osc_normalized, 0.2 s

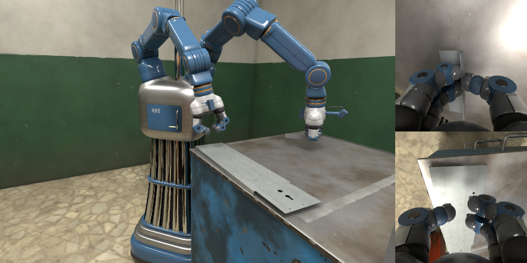R 421 302 81, -8 23 -97, -61 76 23, 14, tips 0 -19 108, 15 18 109, -15 17 109. L 273 631 48, -21 11 -97, 96 -16 -22, 0, tips 0 11 107, 15 -7 110, -15 -7 110. Camera 1088 472 257, -92 -30 -26, -32 95 1

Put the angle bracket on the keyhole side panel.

[0.000, 0.000, 0.000, 0.000, 0.000, 0.000, 0.76, 0.000, 0.000, 0.000, 0.000, 0.000, 0.000, 0.000, 0.000, 0.000, 0.106, -0.247, 0.045, -0.009, -0.011, -0.158, 1.00, 0.000, 0.000, 0.000, 0.000, 0.000, 0.000, 0.000, 0.000, 0.000]
